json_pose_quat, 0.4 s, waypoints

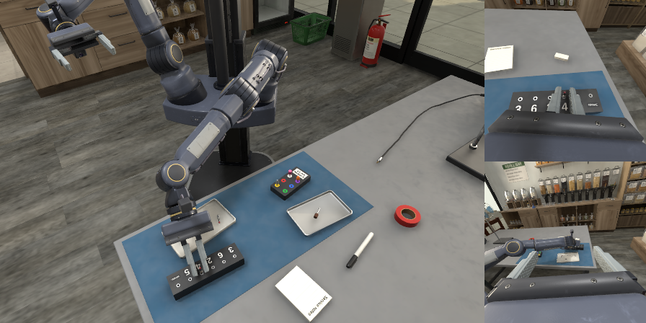R 443 -246 378, 64 74 -22, 75 -66 -3, 110. L 828 90 50, 70 37 -61, 47 -88 0, 15. Camera 1159 259 701, -73 -12 -68, -12 99 -4
{"right": {"position": [0.443, -0.246, 0.378], "rotation": [0.268, -0.714, -0.316, -0.564], "gripper": 0.110}, "left": {"position": [0.828, 0.090, 0.050], "rotation": [0.107, -0.871, -0.220, -0.427], "gripper": 0.015}}

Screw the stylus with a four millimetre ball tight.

{"right": {"rotation": [0.268, -0.714, -0.317, -0.565]}, "left": {"position": [0.827, 0.091, 0.049], "rotation": [0.110, -0.870, -0.224, -0.425], "gripper": 0.005}}
